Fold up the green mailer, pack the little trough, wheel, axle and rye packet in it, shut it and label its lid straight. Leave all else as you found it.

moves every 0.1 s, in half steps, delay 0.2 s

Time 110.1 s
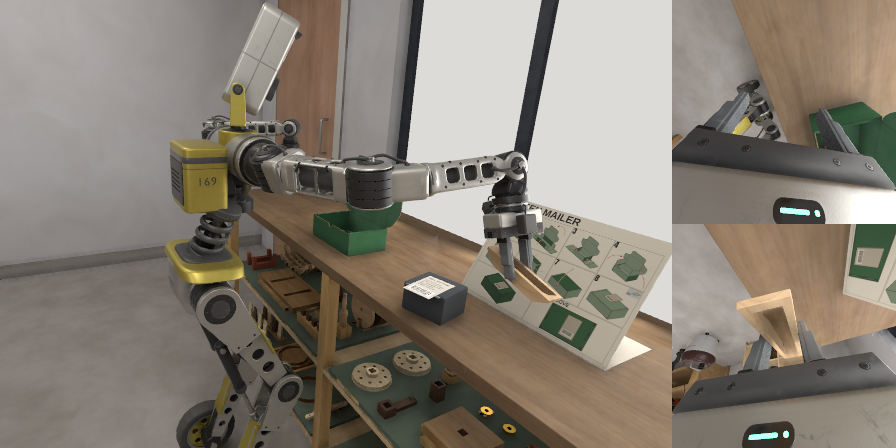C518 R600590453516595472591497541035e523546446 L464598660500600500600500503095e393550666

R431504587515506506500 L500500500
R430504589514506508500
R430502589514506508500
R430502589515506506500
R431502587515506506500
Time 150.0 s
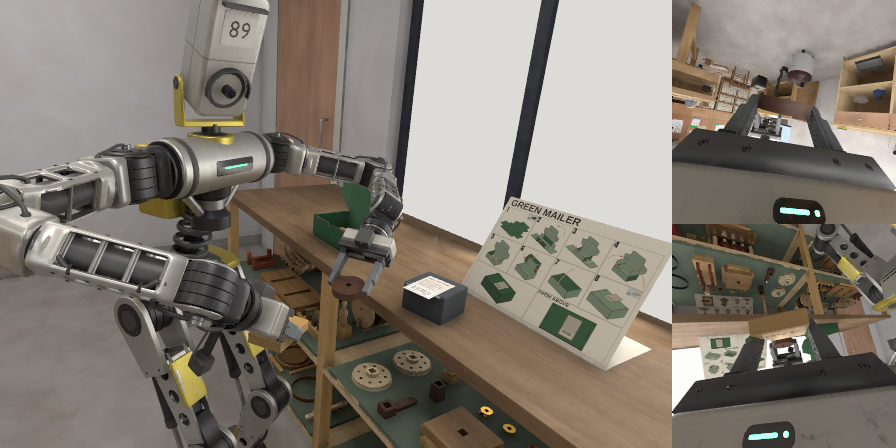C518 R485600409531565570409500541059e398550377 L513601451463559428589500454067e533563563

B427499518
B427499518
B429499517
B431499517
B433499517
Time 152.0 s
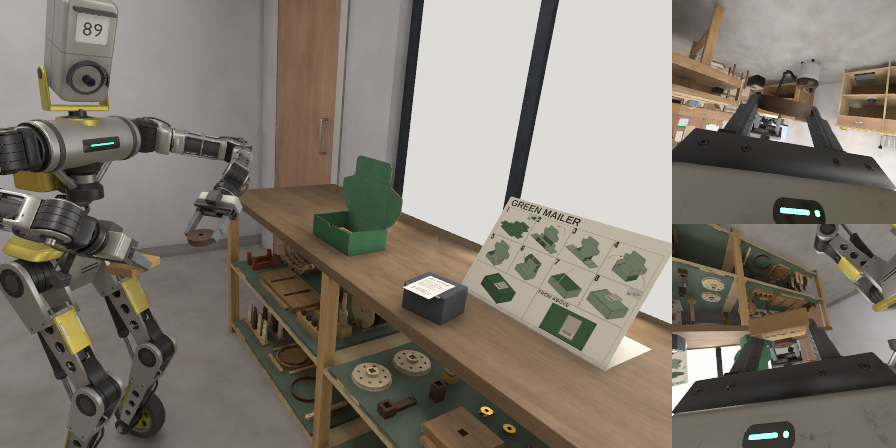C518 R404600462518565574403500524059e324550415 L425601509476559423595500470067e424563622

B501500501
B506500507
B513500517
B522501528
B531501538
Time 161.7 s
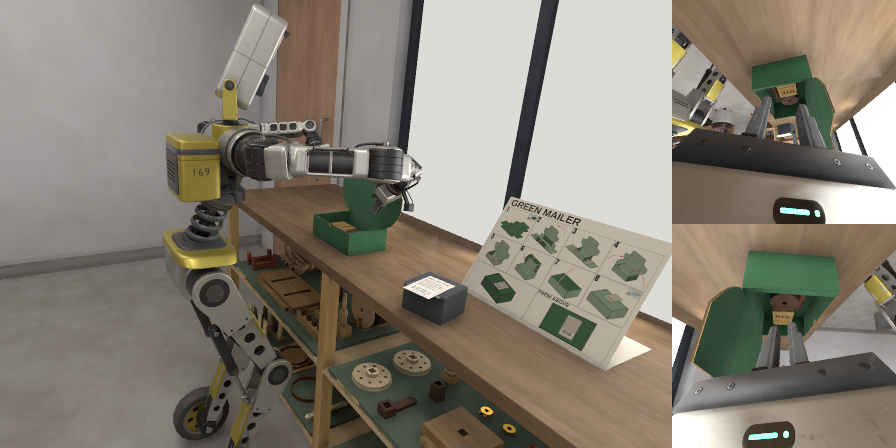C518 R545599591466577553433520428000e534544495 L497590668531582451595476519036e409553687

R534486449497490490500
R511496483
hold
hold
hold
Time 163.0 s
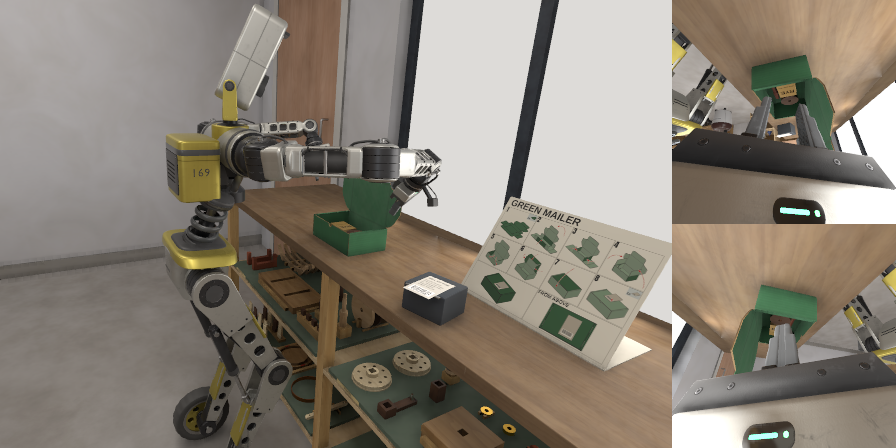C518 R554595577469582549442524423000e532543490 L497590668531582451595476519036e409553687

R523500517512510524500 L535472503466486500500
R523498517512510526500 L533472502465486502500
R523496519512510526500 L533472502465486502500
R523498517512512524500 L535472503466486500500
R523498517512512524500 L535472505466486500500
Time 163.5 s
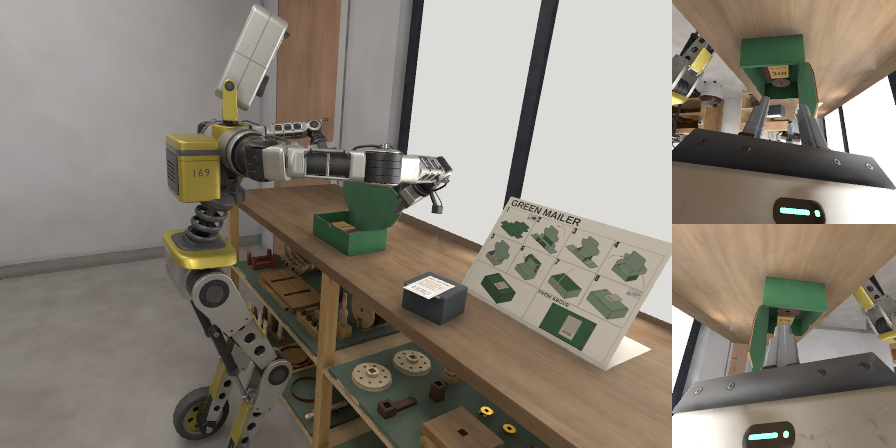C518 R558595581460572557433520429000e533547495 L503584669535569437593482533040e415555686

R523496517512510524500 L535472505466486500500
R523496517510510523500e506538530 L535474503466486500500
R523498517510512523500e504546529 L534478496468488501500
R523498517512512526500e501542532 L539486481474490501500
R521498517512510524500e503534537 L548496463480492501500
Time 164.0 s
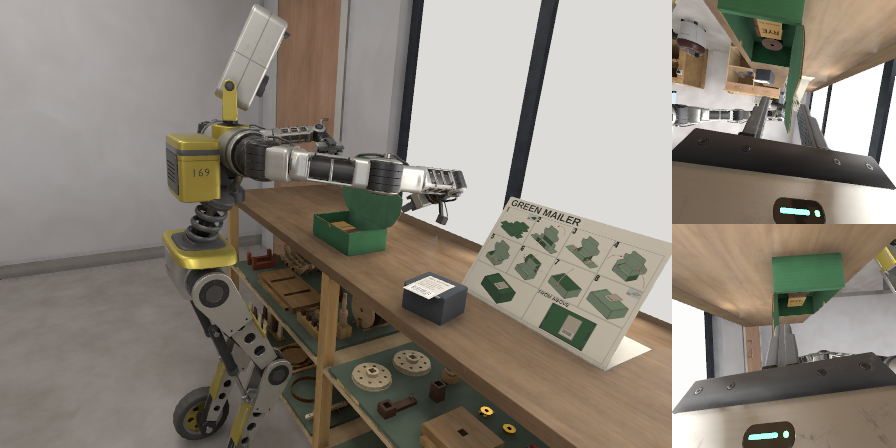C518 R565594586452553569422509439000e536557504 L514576670545544422587497549040e424559684

R518498520512510524500e501532537 L552514441489496500500
R512500526510510523500e498532533 L553528424e528530483
R494506545e497532531 L549534416e528530483
R482512559e495530530 L547532422
R484508543500500500500e497518520 L529520451
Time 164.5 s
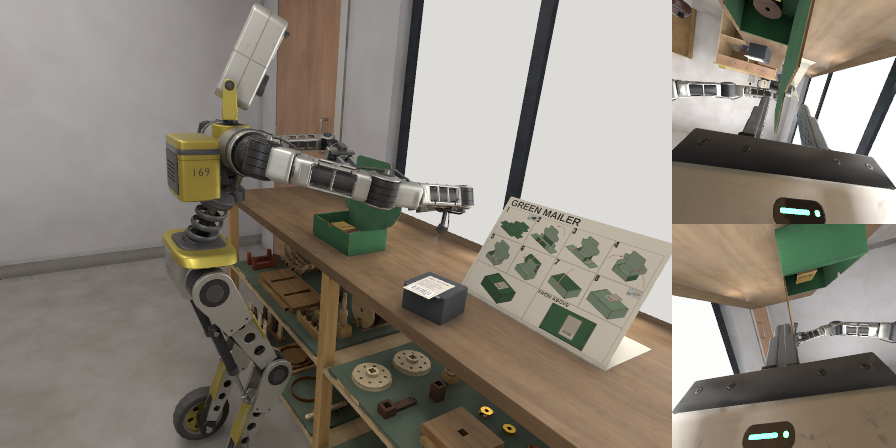C518 R570593591449536578416498446000e536564512 L526578657548534419585504553040e430564681

Re497504503
R500500500
hold
hold
L500500500
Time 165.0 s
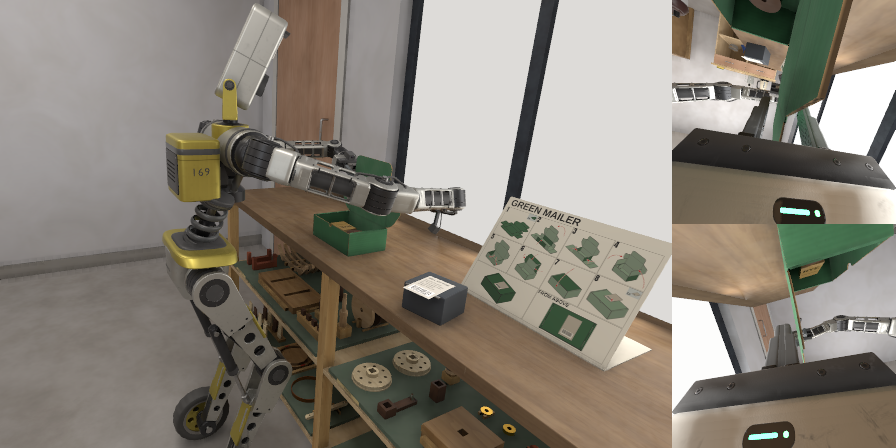C518 R567595599449534579415496447000e535568516 L532582646549534420585504553040e434566678

R493502502 L500500500500500500460
R483502504
R472502500 L499500502
R462500488500502500500e491518445
R457500488
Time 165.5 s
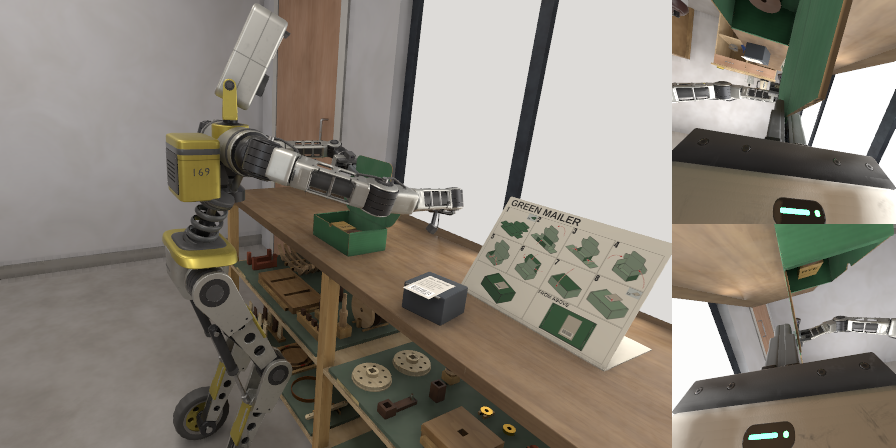C518 R564595600449535579416496447000e535568515 L532582647548534419585504553003e434566678

R458498499
R464498516500498500515
R472500530
R476500536501498503524
R481500540
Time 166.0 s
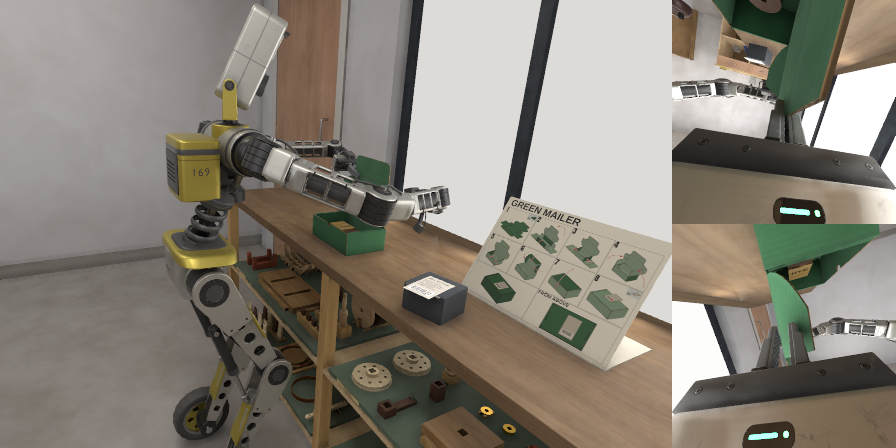C518 R554595600450535579415497447015e533571504 L532582647548534419585504552003e435566678

R482500536500500500514
R483500532
R482500530
R485500533
R487500536500500500494
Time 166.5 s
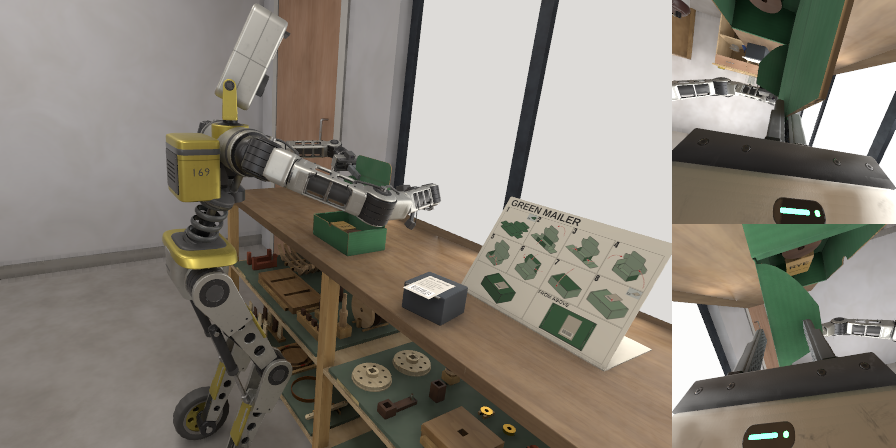C518 R550595608449535579415496447052e533572508 L532582647548534419585504552003e435566678

R492500533
R497500531500500500488
R501500526
R501500520500502500487
R500502511
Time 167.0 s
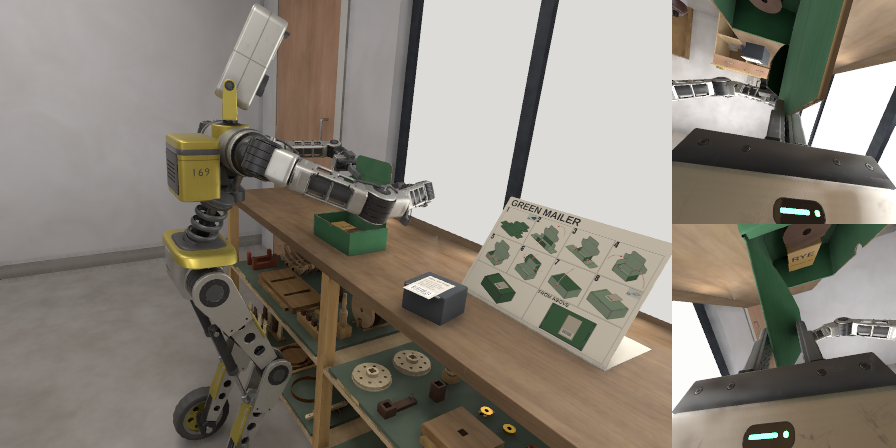C518 R547595617449534579416496447035e534573514 L532582647549534420585504553003e434566678

R502502505 L499500497
hold
hold
R501500498500500500478
hold
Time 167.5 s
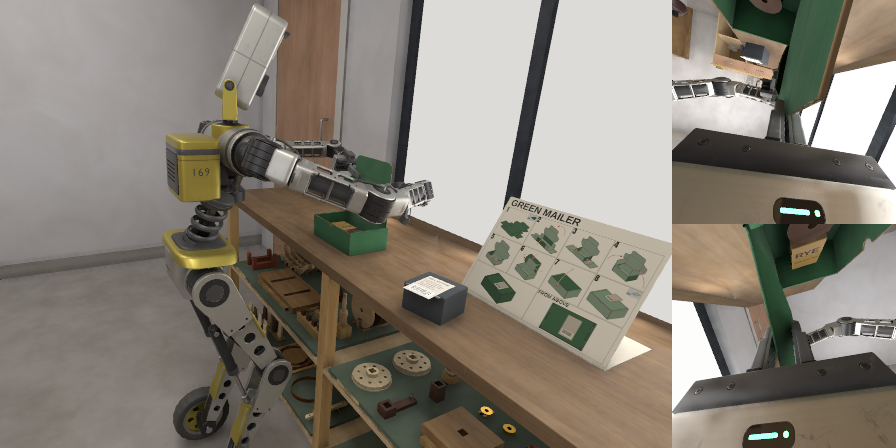C518 R547595619449534579415496447022e534573517 L532582647549534420585504553003e434567678

hold
hold
L500500500500498500523
hold
hold
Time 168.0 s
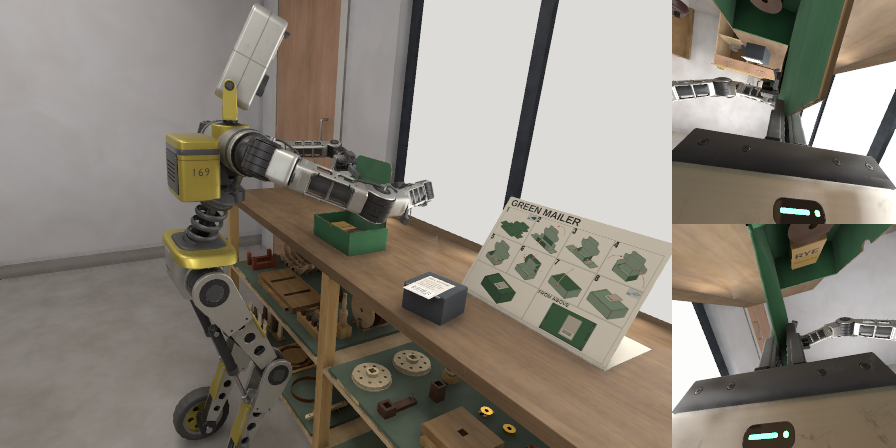C518 R547595619449534579415496447009e534573517 L532582647549534420585504553017e434567678

hold
L498498506
L481486533
L462474565
L454470581
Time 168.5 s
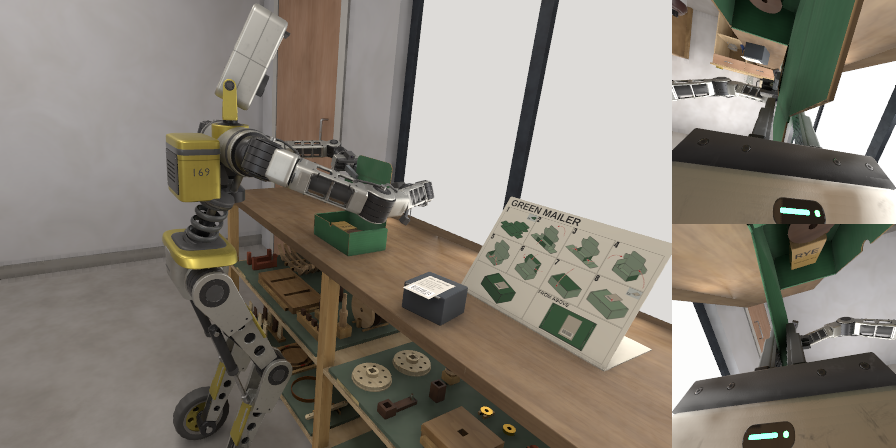C518 R548595619449534579415496447009e534573517 L531582648549534420585504553026e434567679

L461478579500502500475
L488508570
L512542554
L509572523
L494582498
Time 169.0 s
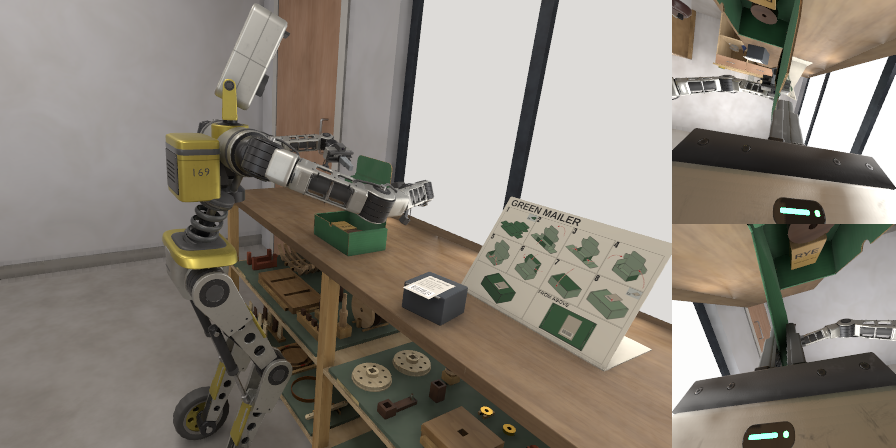C518 R547595619449534579415496447009e534573517 L524579668549534420585503553000e431563680

L487558489e482524502
L486522486e475508510
Re502494501 L480504480e463504514
L474502473
L473498464
